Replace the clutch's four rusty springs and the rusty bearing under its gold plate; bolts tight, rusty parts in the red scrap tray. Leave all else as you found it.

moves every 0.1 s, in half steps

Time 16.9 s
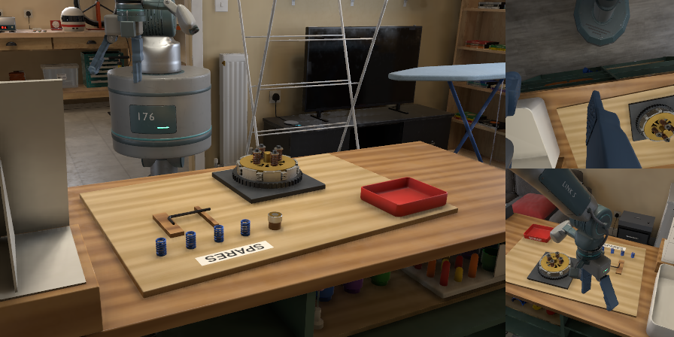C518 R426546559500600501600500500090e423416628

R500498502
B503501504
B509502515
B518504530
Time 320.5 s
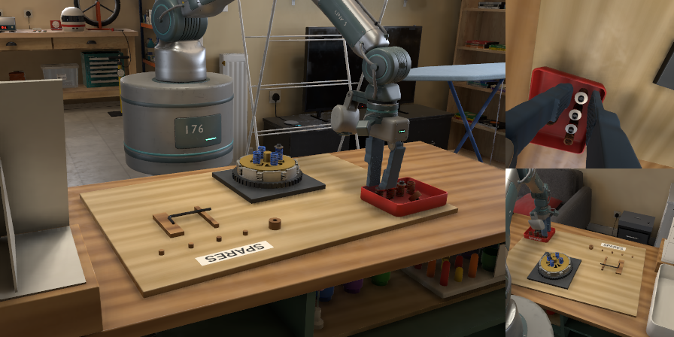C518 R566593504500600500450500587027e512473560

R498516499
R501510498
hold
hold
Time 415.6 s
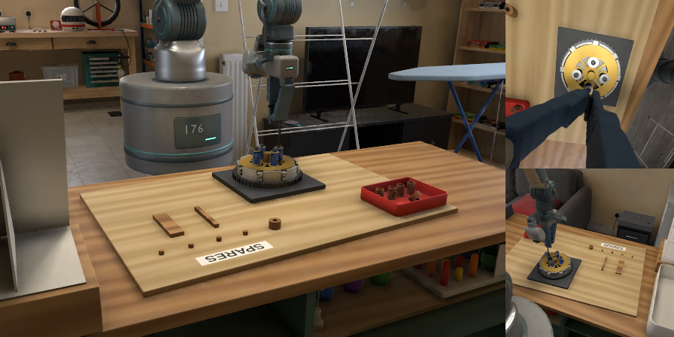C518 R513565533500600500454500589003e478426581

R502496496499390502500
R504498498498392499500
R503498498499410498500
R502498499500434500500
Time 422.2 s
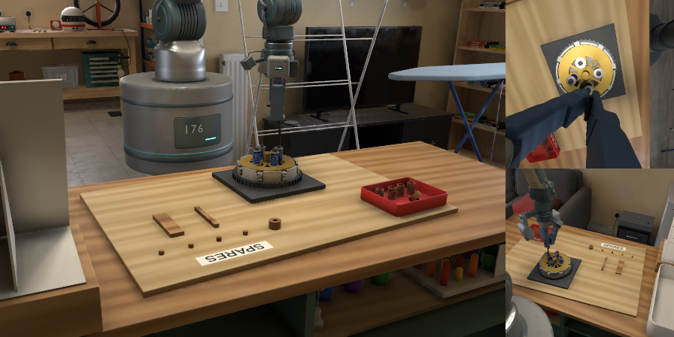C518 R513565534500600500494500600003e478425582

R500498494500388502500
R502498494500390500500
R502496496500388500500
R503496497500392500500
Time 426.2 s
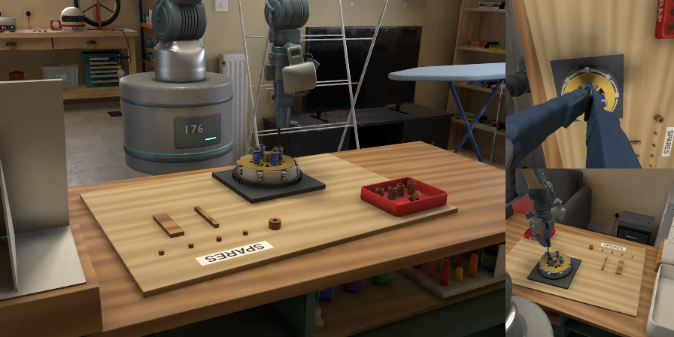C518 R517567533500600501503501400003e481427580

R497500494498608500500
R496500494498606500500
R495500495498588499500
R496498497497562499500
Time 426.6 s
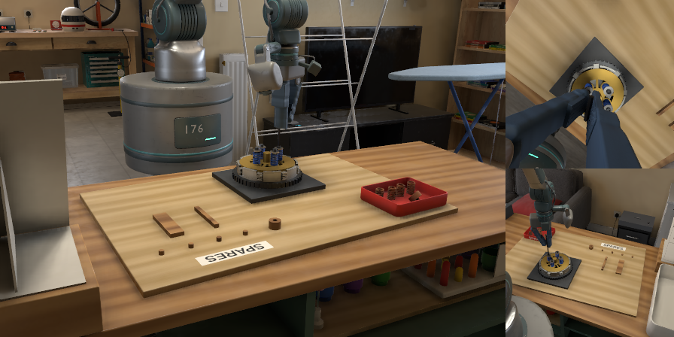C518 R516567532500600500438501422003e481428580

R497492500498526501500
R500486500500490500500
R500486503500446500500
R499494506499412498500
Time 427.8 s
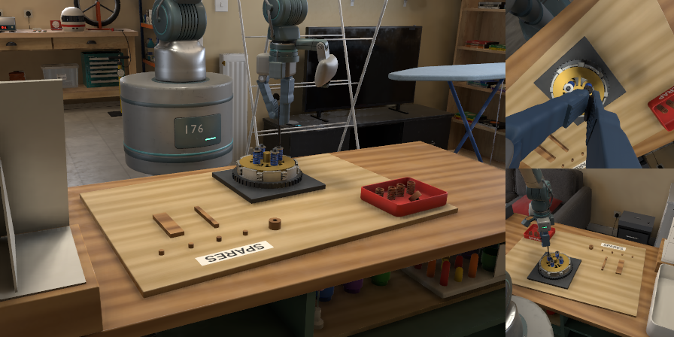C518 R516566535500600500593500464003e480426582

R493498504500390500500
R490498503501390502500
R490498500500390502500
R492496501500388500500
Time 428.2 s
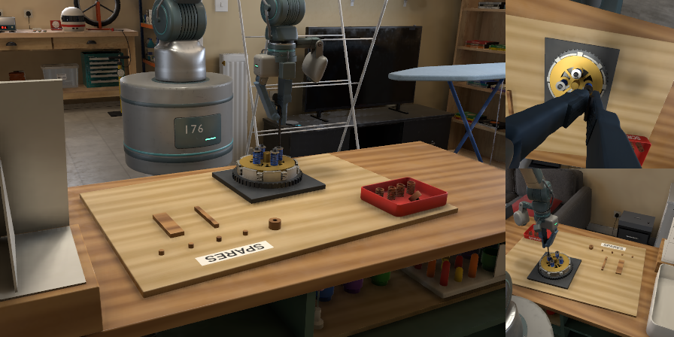C518 R514566535500600500589500545003e479425582

R492496499500388500500
R492498497500388500500
R493498496501388501500
R494498494499388503500
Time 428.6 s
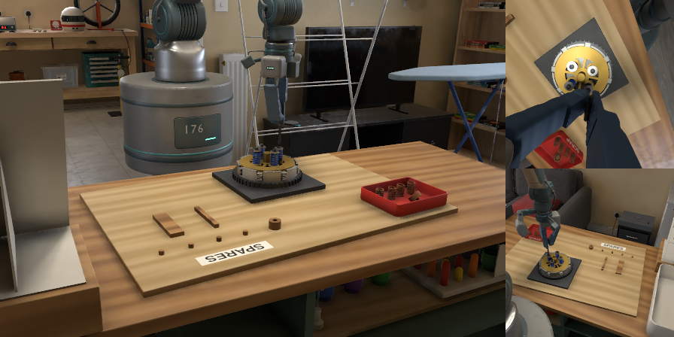C518 R513566534500600501525500597003e479425582

R496498495498388501500
R499498494500390500500
R500498494500390500500
R502498494499390502500
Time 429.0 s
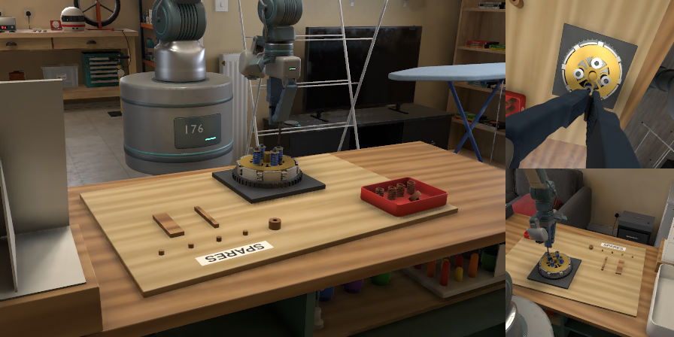C518 R513566533500600500444500583003e479426581

R502496496499388502500
R503496497500390500500
R503498498500410500500
R502498499500436500500
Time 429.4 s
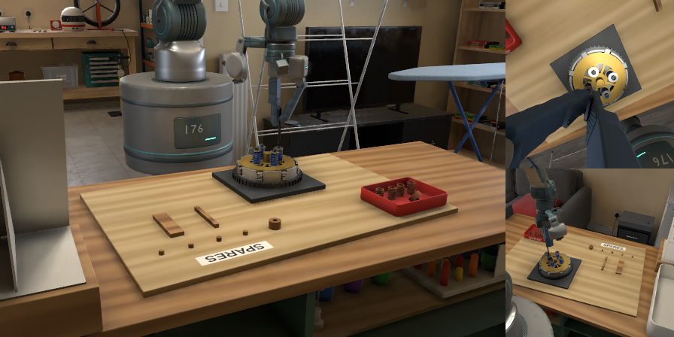C518 R514566532500600500403500525003e479426580

R500498500500466500500
hold
R498498502500498498500
hold
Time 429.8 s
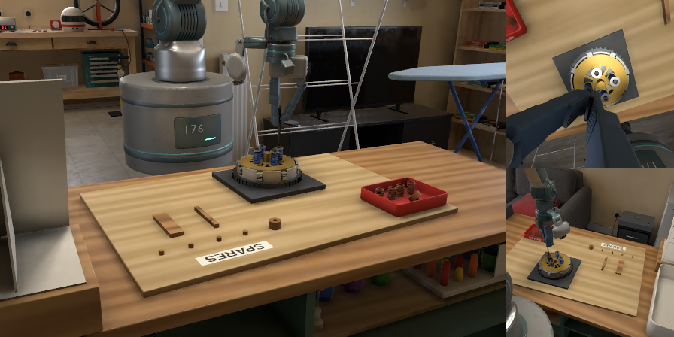C518 R514566532500600500401500515003e479426580

hold
hold
R498502502
R498508502
R498510502
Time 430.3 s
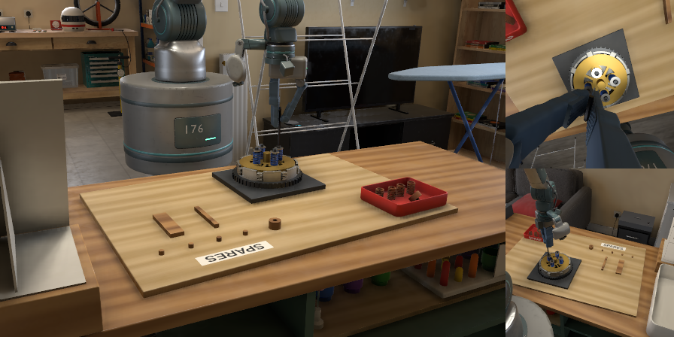C518 R514567532500600500401500515003e480427580

hold
hold
R496500503500526500500
R496500503500556500500
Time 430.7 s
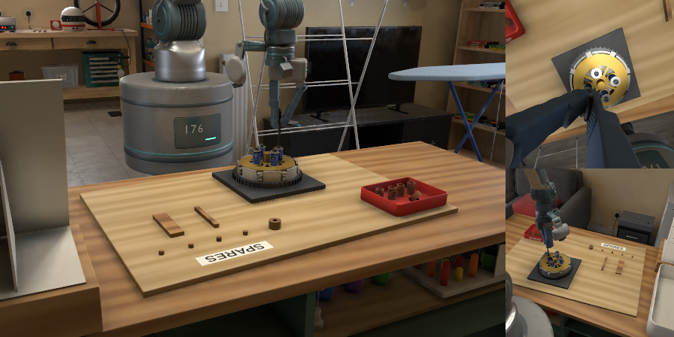C518 R514567532500600500403500522003e480427580

R495500505500580500500
R494500506500596500500
R495500507500604500500
R496500508502606499500
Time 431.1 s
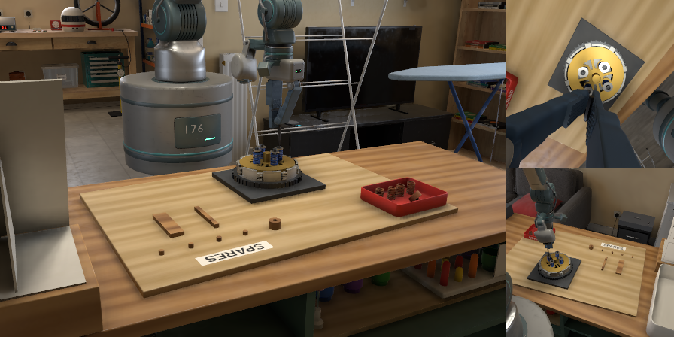C518 R513567533500600499438500579003e479427580

R498500509501606498500
R498500508501606498500
R502500507501606498500
R502500506500606498500
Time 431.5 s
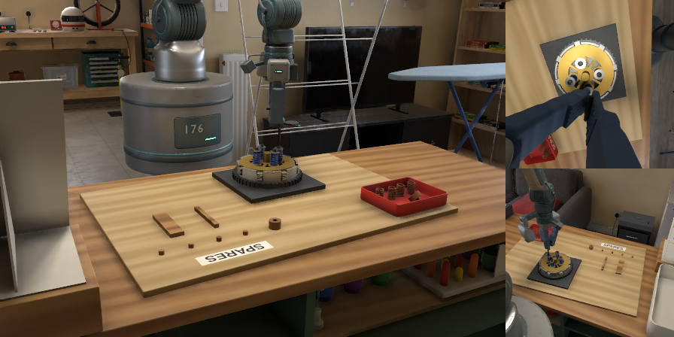C518 R513567534500600500513500599003e479426581

R505500505500608498500
R504500505499608498500
R505500504501608497500
R505500503500608497500
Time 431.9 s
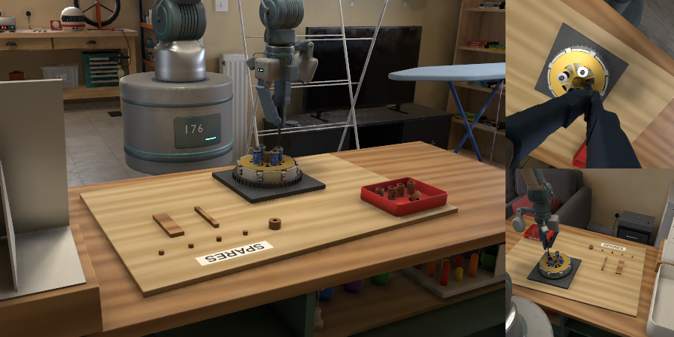C518 R514567535500600500580500560003e480426581

R506500502498608499500
R504500500498604499500
R502498499500584500500
R500498498500554500500
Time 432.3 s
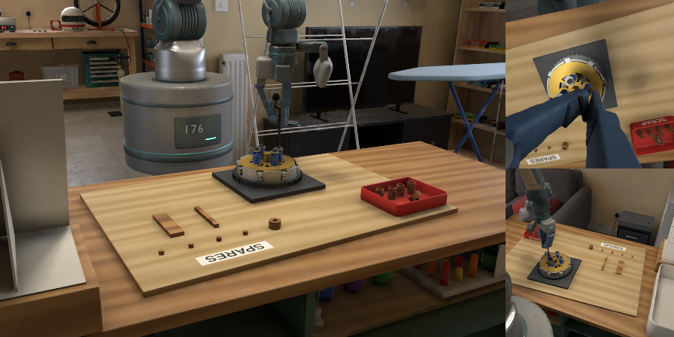C518 R515568536500600500600500491004e481427581

R498498500500502500500
R494498501500456500500
R494498501500438500500
R494498502498440500500
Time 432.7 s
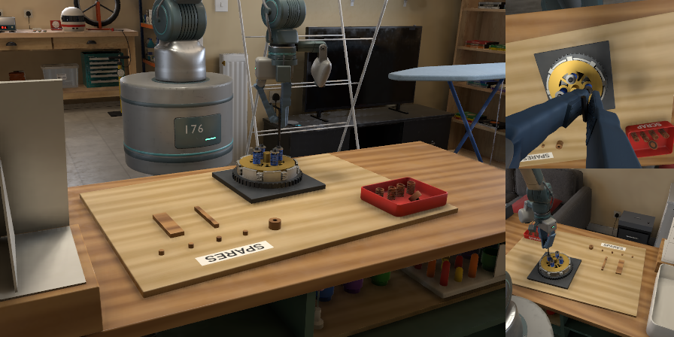C518 R515568535500600500599500511004e480426581

R496492502498456500500
R496486501500468500500
R496486501500450500500
R494494500500422500500
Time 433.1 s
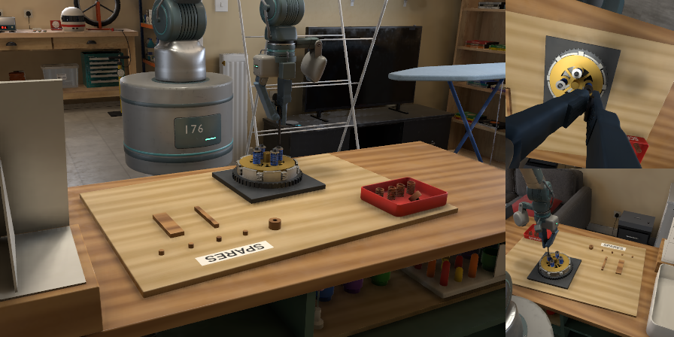C518 R514566535500600500589500545003e479425582

R492498498500404500500
R492498497500400500500
R493498498499418501500
R496498500498442501500
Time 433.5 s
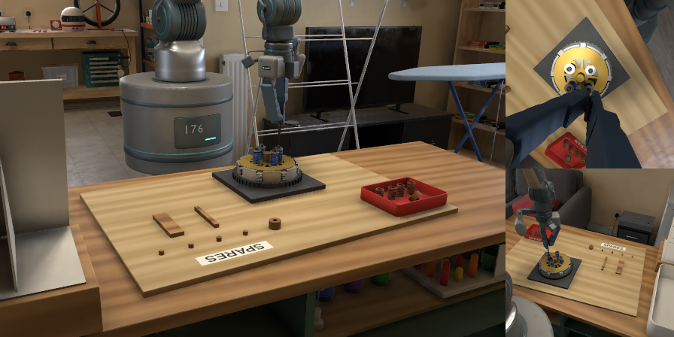C518 R513566535501600500541500591003e478425582

R498498501500470500500
hold
R498498501500498500500
hold
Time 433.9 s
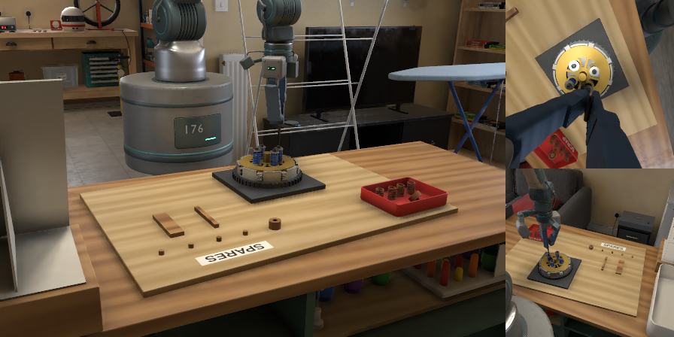C518 R513566534501600500528500596003e478425582

hold
R501500502
R501502502
R499506502
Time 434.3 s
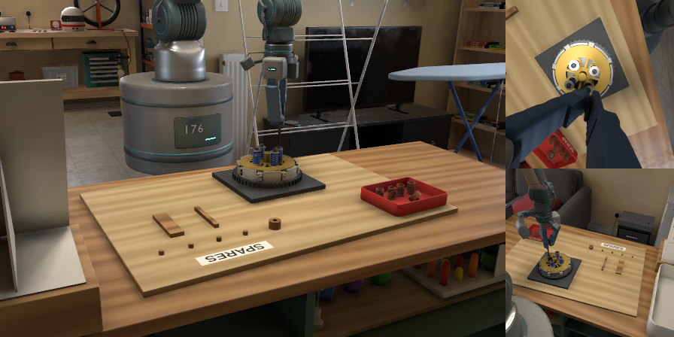C518 R513567534501600500527500596003e479426582

R499510502
hold
hold
R499500502500528500500
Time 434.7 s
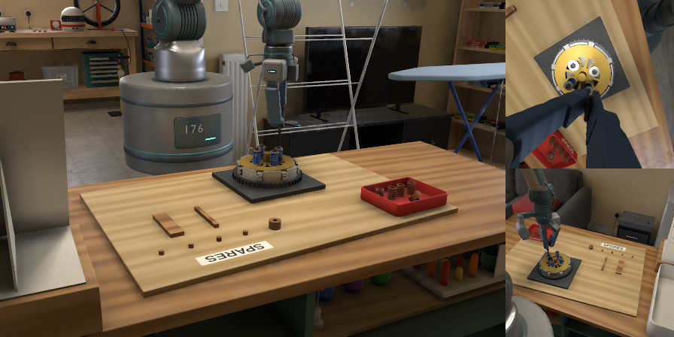C518 R513568535501600500530500595003e479426581

R501500504500560500500
R501500504500586500500
R504500503499602498500
R503500500499600498500
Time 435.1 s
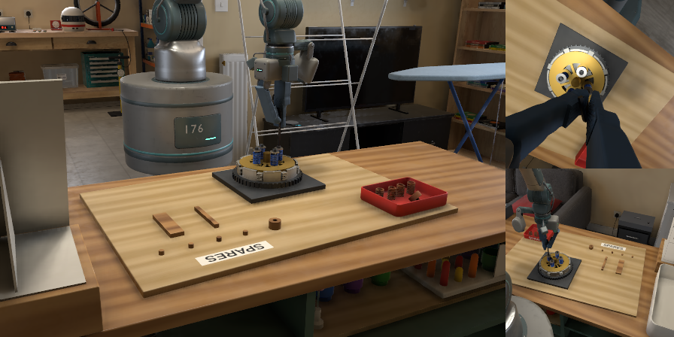C518 R514568536500600500582500558004e480426581

R503498500498588499500
R501498498498570499500
R501498498498556499500
R501498498500552500500
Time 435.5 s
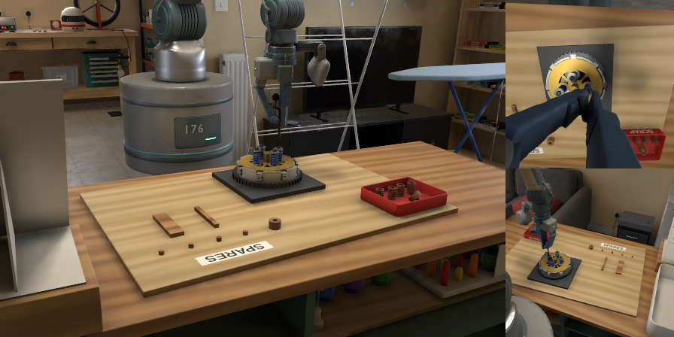C518 R515568536500600500599500513004e480426581

R500498498500550500500
R498498498498550500500
R498498498498550500500
R498498496498546500500
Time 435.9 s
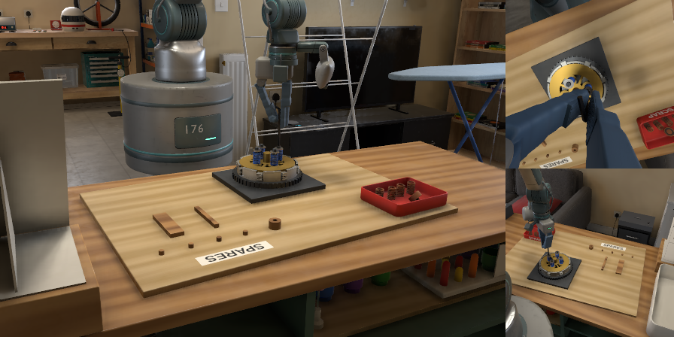C518 R516568536500600500598500479004e481426581

R497498496498542500500
R497498497498528500500
hold
hold
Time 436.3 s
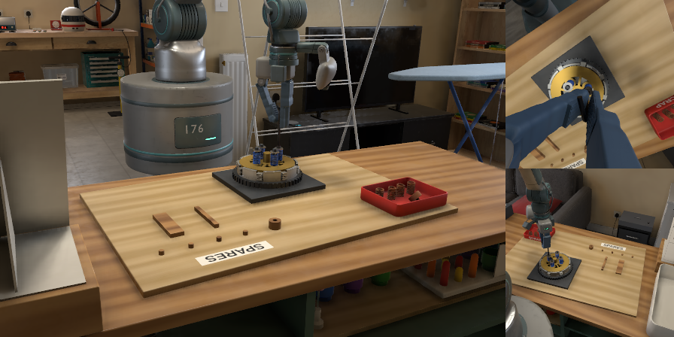C518 R516568535500600500594500465004e481427581

R497498497498530501500
R497498497498558501500
R498498495500572500500
R497498495500574500500
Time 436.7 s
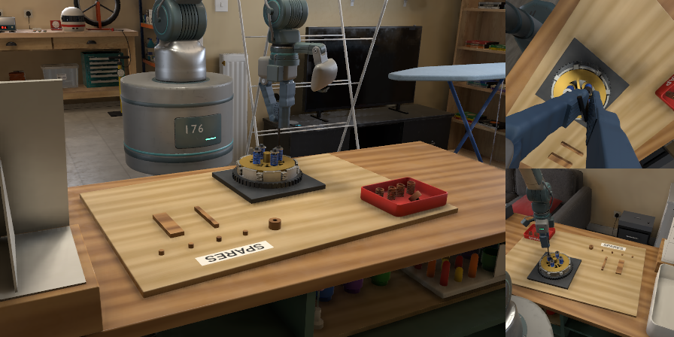C518 R516568535500600500574500433004e481427581

R496498495498566501500
R494498497499558501500
R494498498499552502500
R494498498502552501500
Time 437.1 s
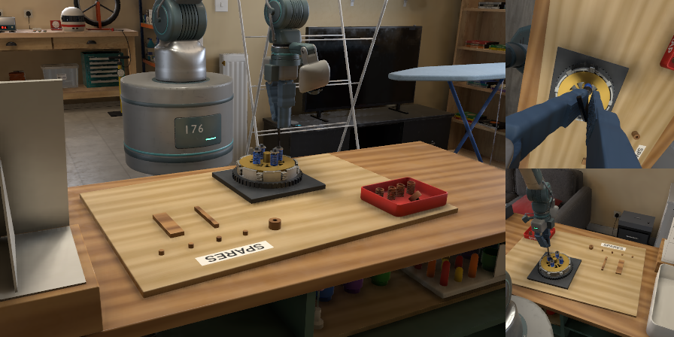C518 R517568534500600499544499410004e481427581

R494498499502550501500
R494498499502544501500
R494498500502530501500
R493498502502518501500
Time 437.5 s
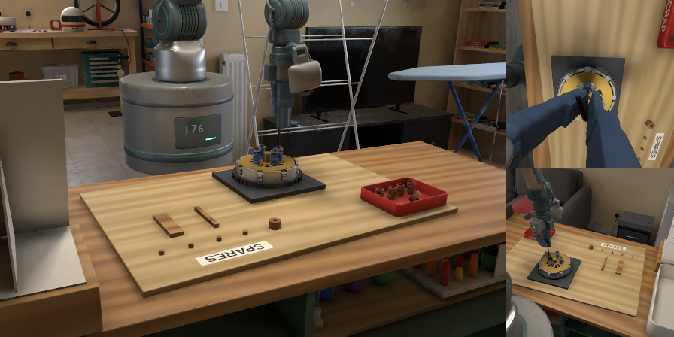C518 R517568534500600499524499403005e481427581

hold
hold
R493498502501494502500
R493498504501478502500
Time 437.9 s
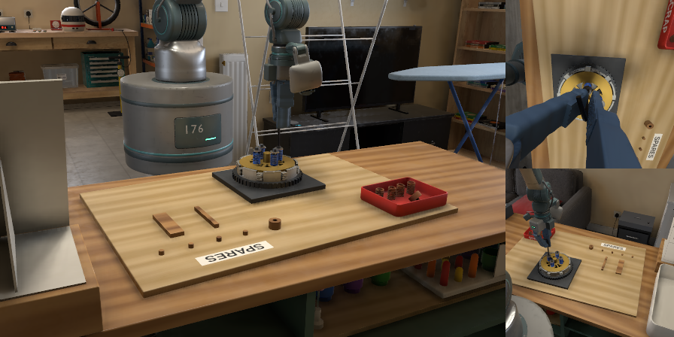C518 R516568534499600499529499404004e481427581

R494498505502468501500
R496498505502464501500
R497498503502460501500
R496498503502460501500
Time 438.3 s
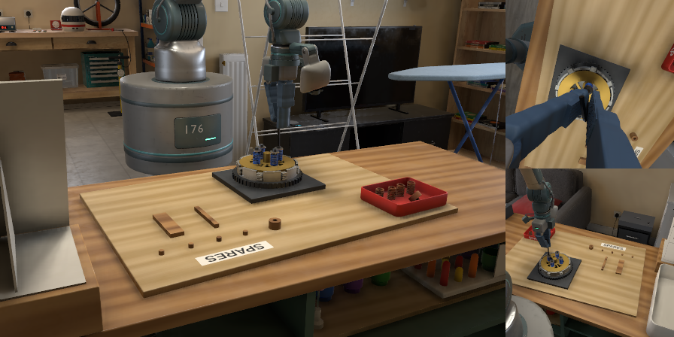C518 R516568534499600500555500416004e481427581

R495498504500462500500
R497496505500468500500
R497484503500480500500
R499474501501486501500
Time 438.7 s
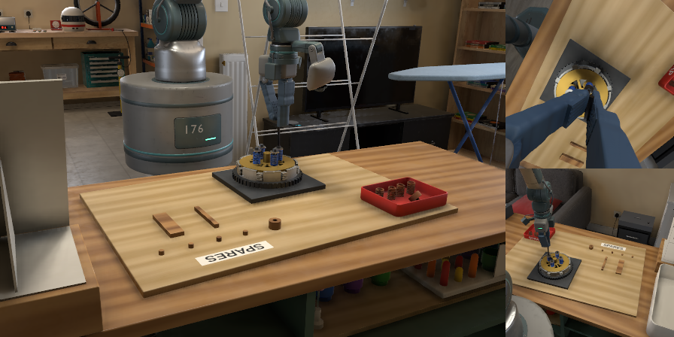C518 R516566535499600500571500429003e481426582

R496478499500460500500
R494490497500426500500
R494498495500406500500
R492498493500396500500
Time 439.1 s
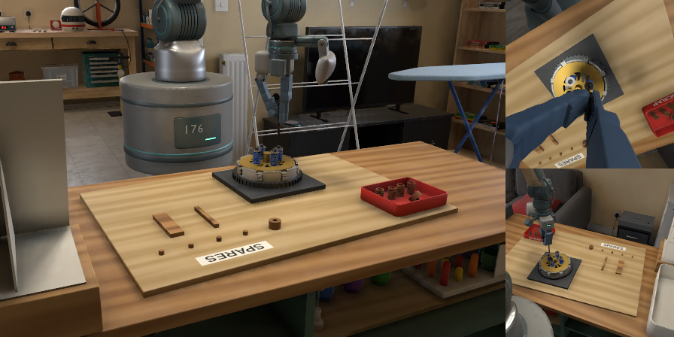C518 R515564534500600499598500479003e479425582

R489498491500394500500
R489498491500394500500
R491498491500392502500
R491498489499392502500
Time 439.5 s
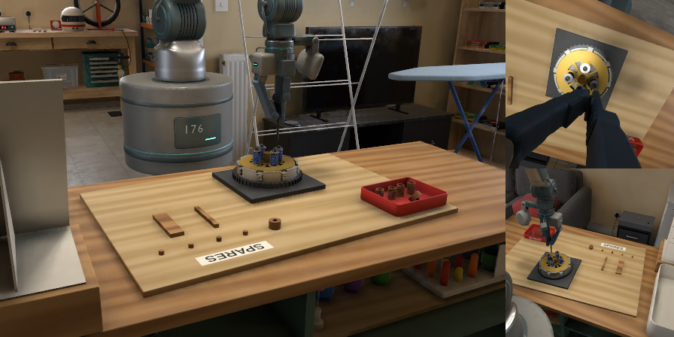C518 R513564531500600500582500557003e478425581

R491498488500392500500
R490496487500392500500
R492496486498394501500
R493498486498392501500
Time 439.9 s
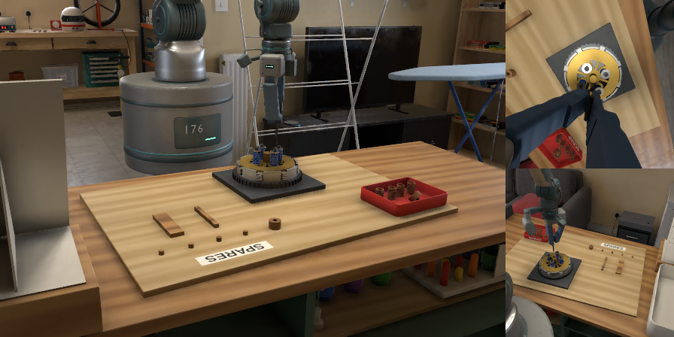C518 R511564528501600500516500599003e477426580

R496498485501390502500
R495498484500390502500
R496498485500392500500
R497496486500392500500
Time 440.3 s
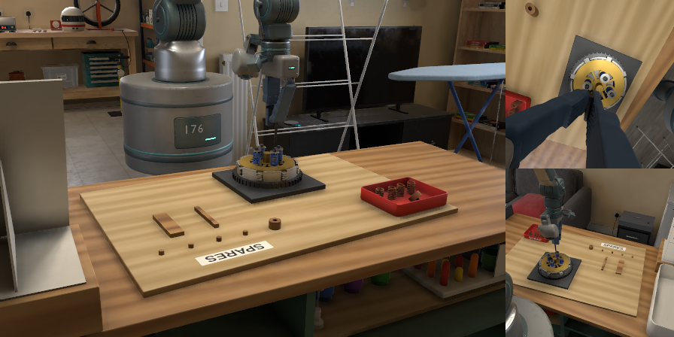C518 R511564524501600501438500578003e477427577

R499496487499392502500
R501498487499392501500
R504500492500392500500
R503502497502396499500
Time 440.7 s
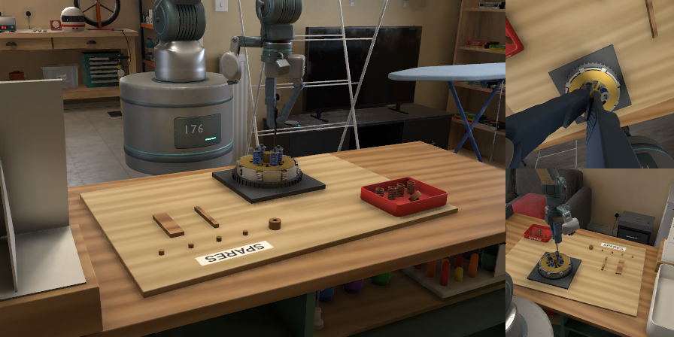C518 R511565522500600501400499508003e478429576

R504502499502414500500
R502502500502438500500
R502500502500468500500
R499498502500490500500
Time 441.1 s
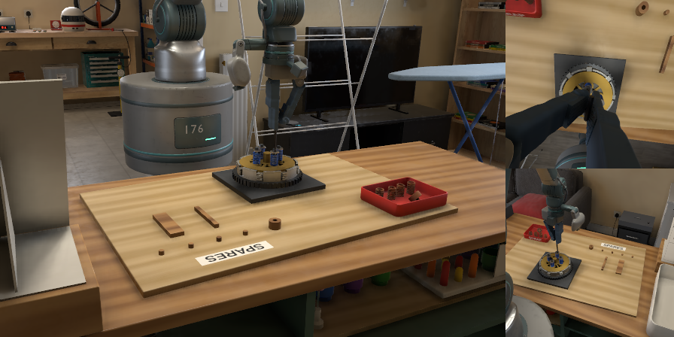C518 R512565522499600502405500470003e479430575

hold
hold
R499500504
R498500506
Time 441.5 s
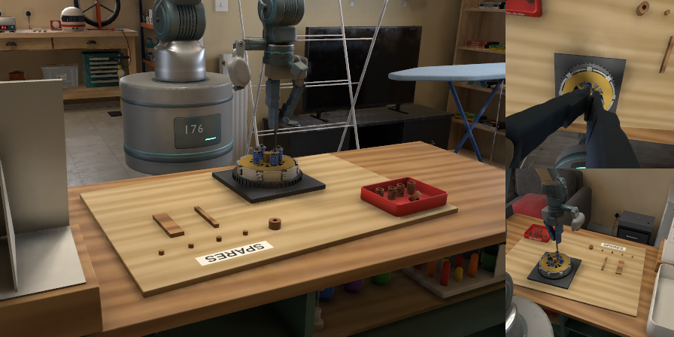C518 R512565522499600502405500470003e479430575

R498500506500498500500
R497500501
R497506501
R499508502
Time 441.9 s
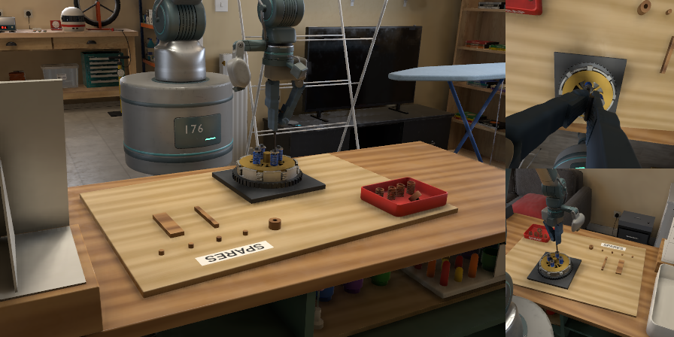C518 R512566522499600502405500469003e479430574

R499510502
hold
hold
R499502502501504498500
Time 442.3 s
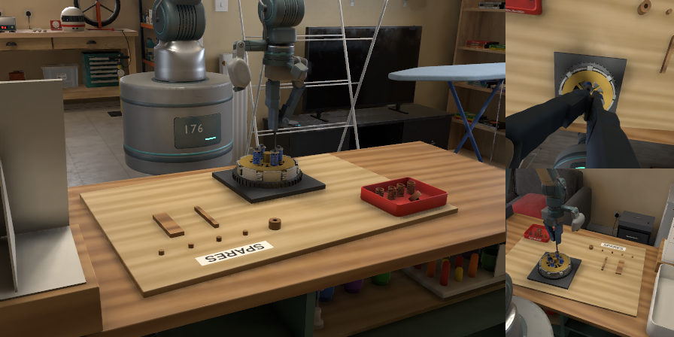C518 R512566522499600503405499470003e479430574

R497494501499506497500
R497492501
hold
hold
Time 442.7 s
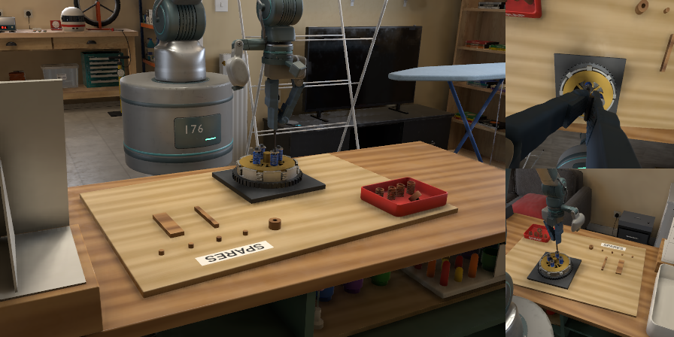C518 R512565522500600502404500472003e478429575

hold
R499500502
R499502504
R499506504
R499508502
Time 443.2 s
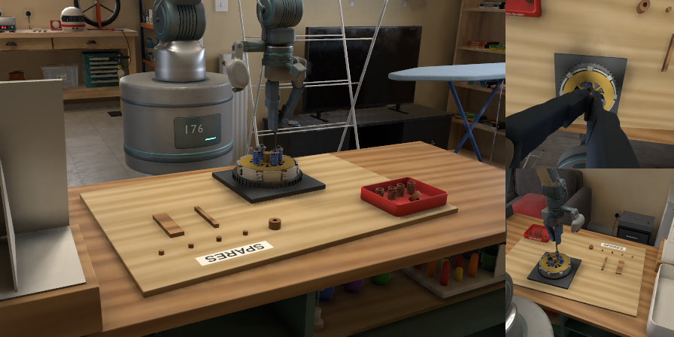C518 R512567522500600502404500472003e479430574

R498506501
hold
hold
R498502501500528500500
R496502501500558500500
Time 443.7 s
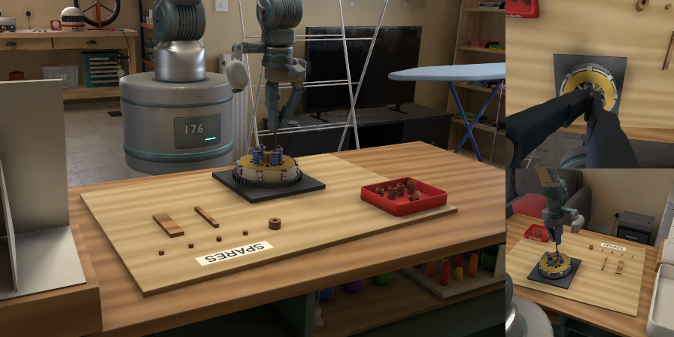C518 R512567522500600502402500480003e479430574

R493502503500584500500
R494502504500602500500
R494502505500610500500
R495502506500610500500
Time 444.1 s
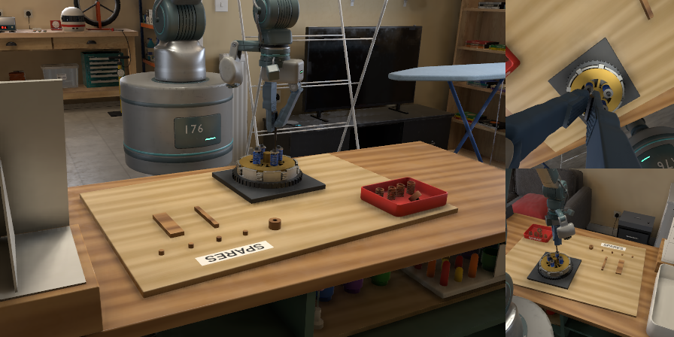C518 R511567522501600502413500549003e478429574

R495502507500610500500
R497502508502612499500
R497502508501612498500
R498502508501610498500
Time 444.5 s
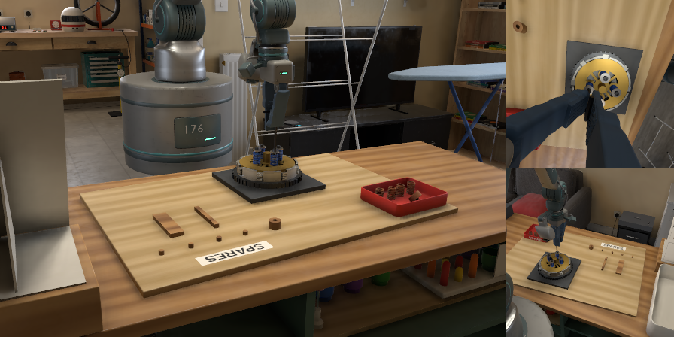C518 R510567524503600500477500597003e477428575

R501500506500610500500
R502500506502610500500
R503500506502610498500
R504500505499610498500
